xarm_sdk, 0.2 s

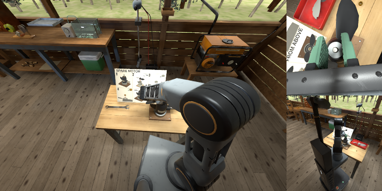R 413 161 236, 54 -54 -65, -71 -70 -1, 27. Base. Head 17 53. Camera 11 188 752, 57 18 -80, 29 -96 0
arm.set_servo_cartesian([413.1, 161.4, 236.4, -179.3, -49.8, -45.8])
arm.set_gripper_position(242)
base.move(0.0, 0.0, 0.0)
head.move(17.0, 53.1)

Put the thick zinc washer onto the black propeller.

arm.set_servo_cartesian([413.1, 161.5, 230.3, -179.3, -49.8, -45.8])
arm.set_gripper_position(162)
head.move(16.9, 53.1)
